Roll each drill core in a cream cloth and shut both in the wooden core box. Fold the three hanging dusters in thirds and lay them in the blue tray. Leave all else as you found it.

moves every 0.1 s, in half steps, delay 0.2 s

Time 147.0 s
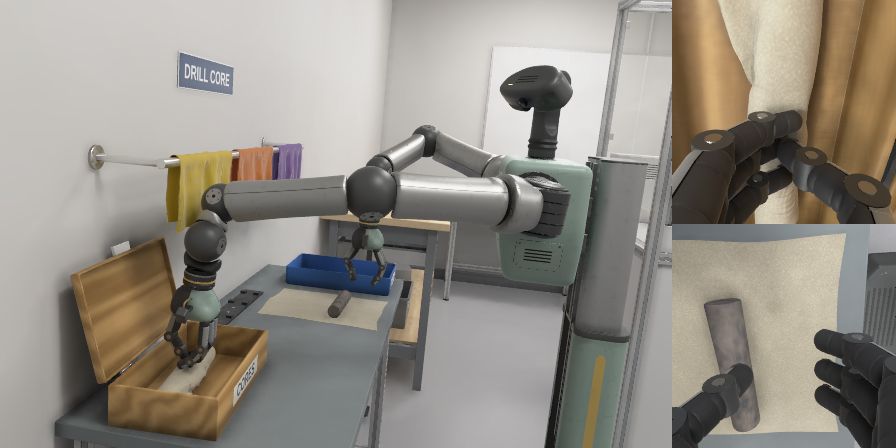C510 R527612657500600500597499477044t500468645i523530647m500530647r477530646e572512709 L432618514487599502402487515000t500504643i523503644m500493648r477501644e515533514

L494506504
hold
hold
hold
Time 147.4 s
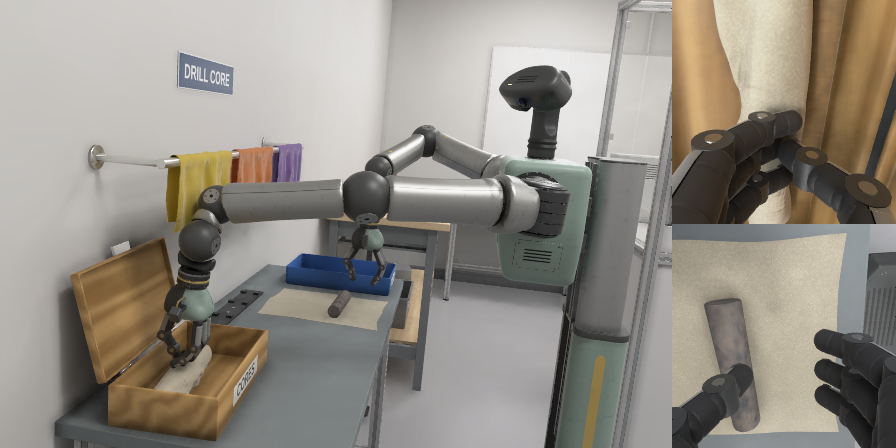C510 R527612657501600500597499477044t500468645i523530647m500530647r477530646e572512709 L429618515487599502402486515000t500504643i523503644m500493648r477501644e514535521

hold
L516506497502500502500
L520496497502500508500
L520490497501500512500
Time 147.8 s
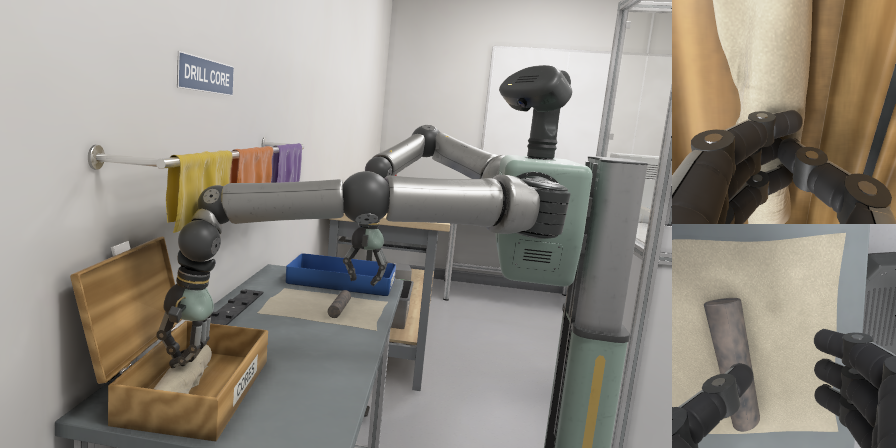C510 R527612657500600500597499477044t500468645i523530647m500530647r477530646e572512709 L429618515486599502402486515000t500505643i523503644m500493648r477501644e514536521

L522488497501500512500
L526492498501500510500
L528496500503500510500
L528502500503500510500
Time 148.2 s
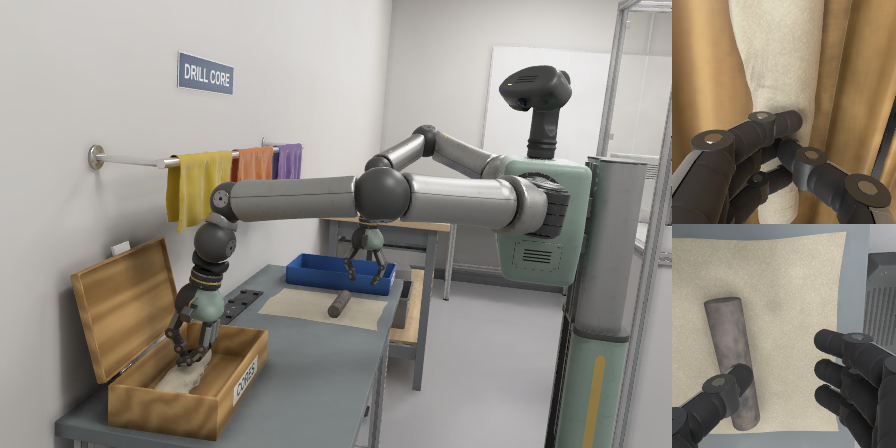C510 R527611657501600500597499477044t500468645i523530647m500530647r477530646e572512709 L433616514479598503403478515000t500504643i523503644m500492649r477501644e520531501

L526504498502500508500i500499500m500509495
L520508497502502506500t500501500i500496502m500506497r500497501
L514512501t500502501i500495502m500504498r500496502
L508518502
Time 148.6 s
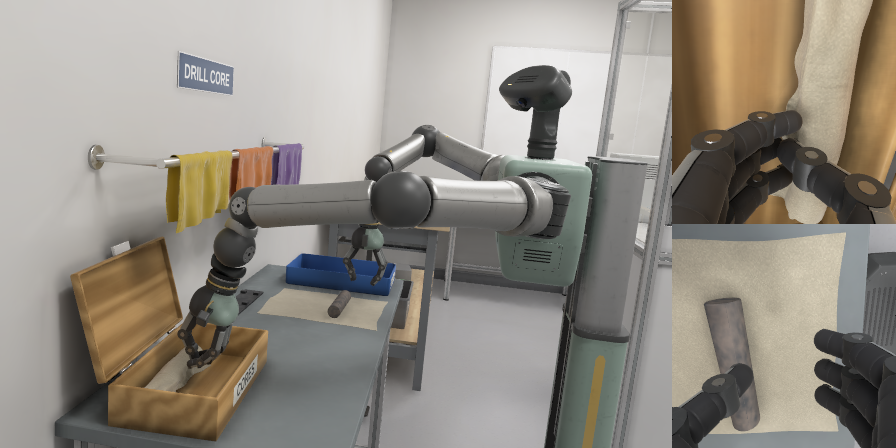C510 R527611657501600500597499477044t500468645i523530647m500530647r477530646e572512709 L438617513472596504405472514000t500504643i523502644m500492648r477501644e526531488

L502518502t500501500
L502510500
L504502500
hold
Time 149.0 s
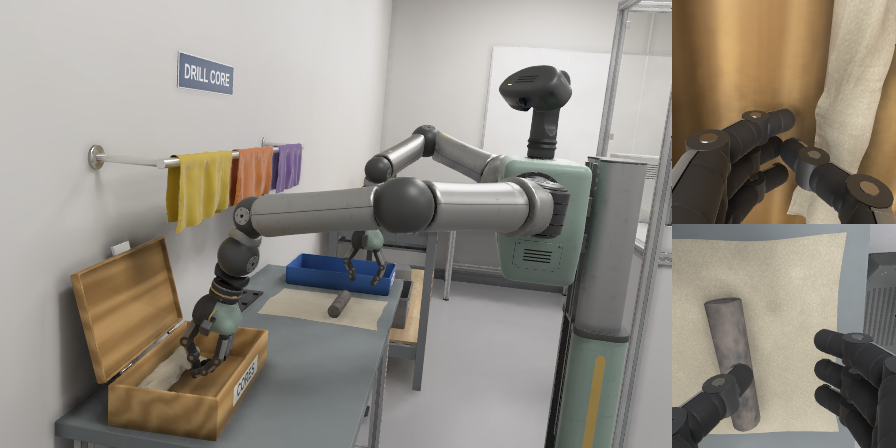C510 R527612657501600500597499477044t500468645i523530647m500530647r477530646e572512709 L439621513471596505405471515000t500506644i523498646m500492648r477498646e527533486

Lm500504498
hold
hold
L500498502
hold
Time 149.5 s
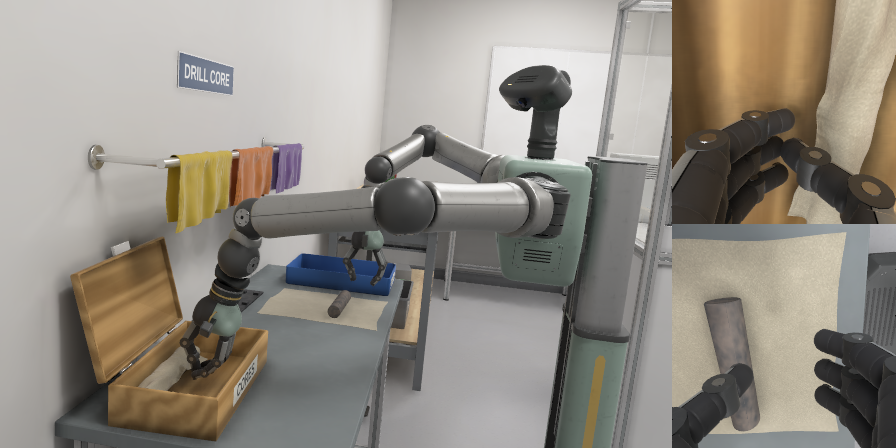C510 R527612657501600500597499477044t500468645i523530647m500530647r477530646e572512709 L439622513471596505405471515000t500507643i523498646m500493648r477497646e528534486

hold
hold
L502496500500498502500
L500494502
L496494504
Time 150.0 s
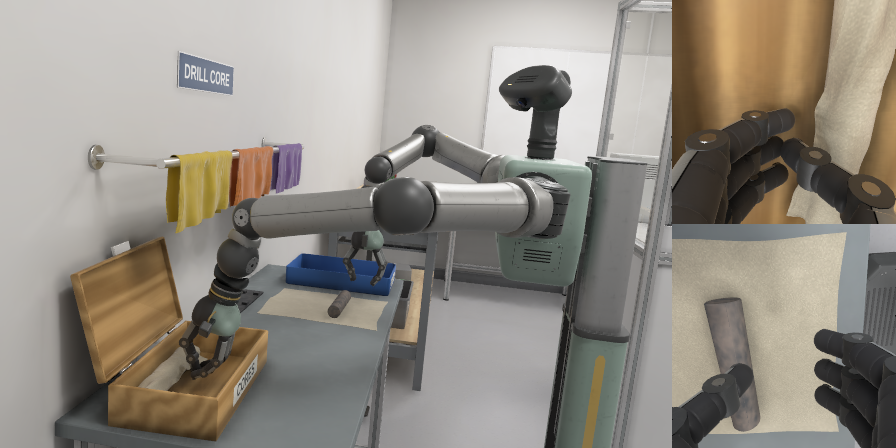C510 R527612657501600500597499477044t500468645i523530647m500530647r477530646e572512709 L439622513471596505405471515000t500507643i523498646m500493648r477497646e527534486

L492494503500500502500
L490496503500500504500
L488498501500498506500
L488498501500500506500m500504498
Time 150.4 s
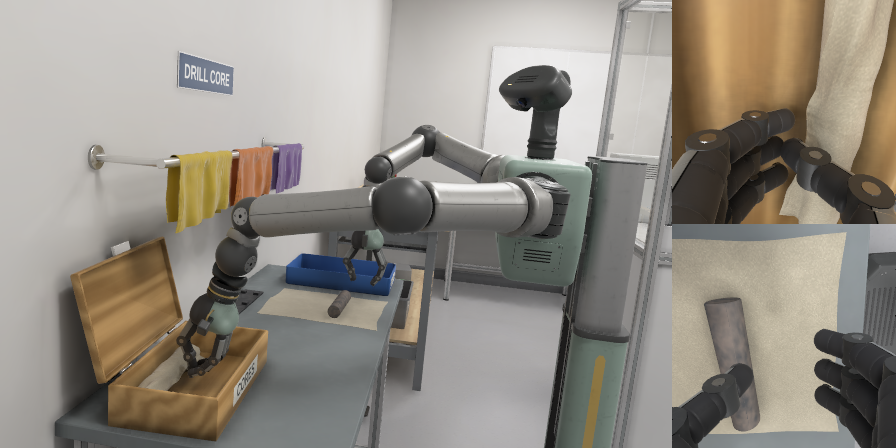C510 R527612657501600500597499477044t500468645i523530647m500530647r477530646e572512709 L437621514470595504406469514000t500507643i523498646m500493648r477497646e527534487

L488500503502500504500
L488500503502500504500
L488500505500500506500
L486500505500500506500t500498500i500502500m500507498r500501500
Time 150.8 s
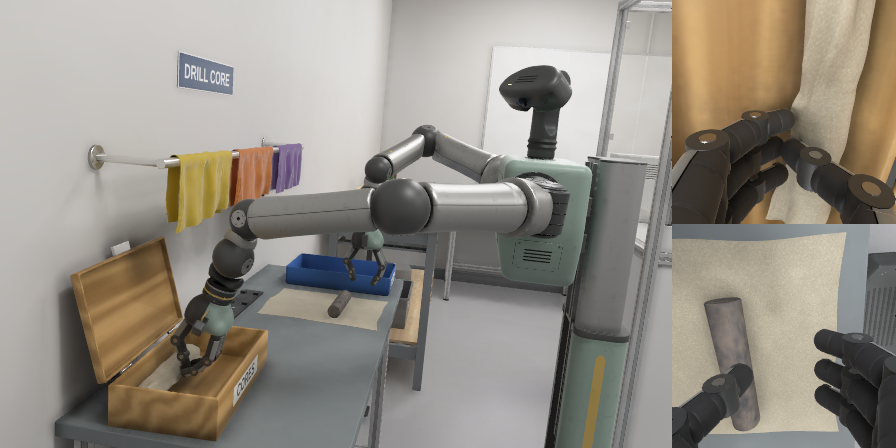C510 R527612657501600500597499477044t500468645i523530647m500530647r477530646e572512709 L434621514467594505407466514000t500507643i523498646m500493648r477497646e526534488

L488502503502500504500t500494498i500504499m500509497r500503499
L488502503502500504500t500491497i500505498m500511496r500504498
L486502503500500506500
L486502503500500506500
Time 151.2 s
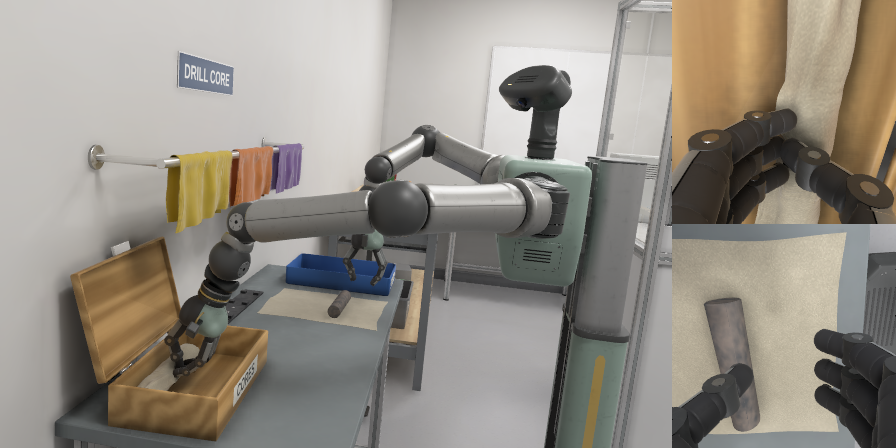C510 R527612657501600500597499477044t500468645i523530647m500530647r477530646e572512709 L430622515463593505408463513000t500506643i523500645m500494648r477499646e525535489

L484502503
L482502503502500504500
L480502505502500506500
L484502505500500506500
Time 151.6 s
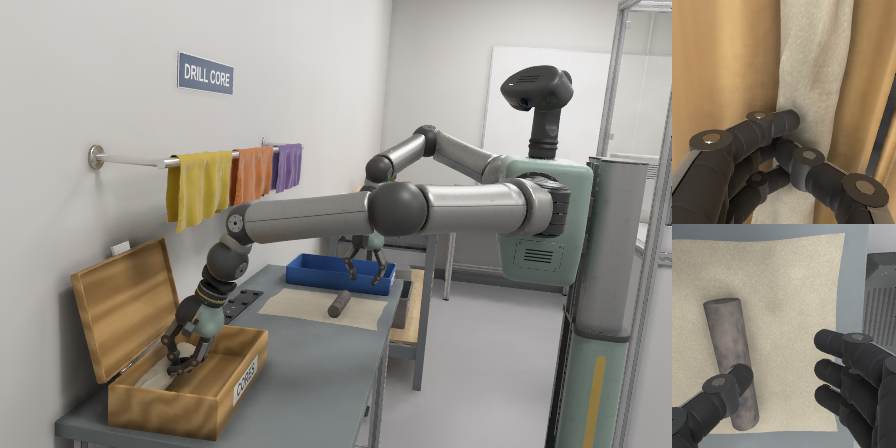C510 R528611657500600500597500477044t500468645i523530647m500530647r477530646e572512709 L428622515461592505409460513000t500502642i523501645m500491649r477500645e525536490

L490502503
hold
hold
hold
